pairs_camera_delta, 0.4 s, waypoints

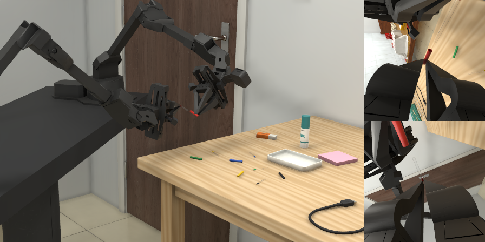R -18 -43 1704, 52 -19 83, -13 94 30, 2. L 47 -26 1647, -35 74 -57, 44 67 60, 5. Camera 548, 1 -96 -27

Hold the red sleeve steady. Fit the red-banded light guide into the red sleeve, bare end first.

R: position x=+2 y=-2 z=-2 rotation rx=+0.8 ry=+0.7 rz=+0.4 grip=-2 | L: position x=-1 y=+0 z=+0 rotation rx=+0.1 ry=-0.1 rz=+0.2 grip=-4
